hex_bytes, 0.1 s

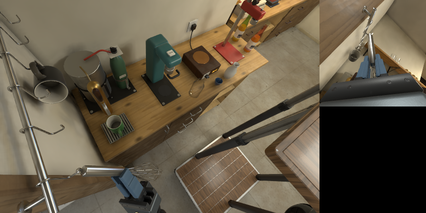R -64 407 -1, -49 -62 62, 78 -63 -1, 19. Camera 1749, 7 90 43, 100 -8 0

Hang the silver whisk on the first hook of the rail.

8017B48027A08118A8FF6
